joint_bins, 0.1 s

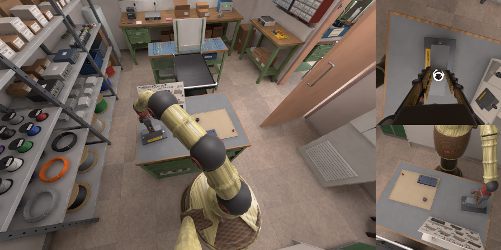R joints -31 45 25 66 0 44 -73, 633 364 128, -1 -1 -100, 97 24 -1, 40. Torso joints 411. Base. Camera 48 182 1027, 52 -12 -85, -22 -98 1

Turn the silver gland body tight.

128 128 128 128 128 129 127 29 128 128 128 128
